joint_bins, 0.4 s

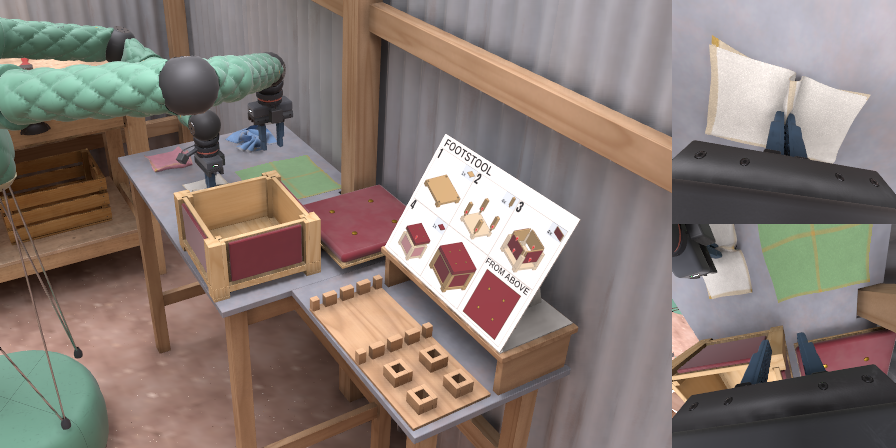R joints 106 46 -117 101 97 -73 -38, 799 -263 211, 0 0 -100, 100 -1 0, 37. L joints 74 20 -98 101 -108 80 84, 676 -92 16, 0 0 -100, -1 100 0, 3. Torso joints 724. Base. Camera 43 -1941 1103, 42 74 -53, 87 -49 1

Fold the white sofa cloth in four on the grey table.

128 128 128 128 128 128 128 85 135 129 134 135 135 136 131 13 128 128 128 128
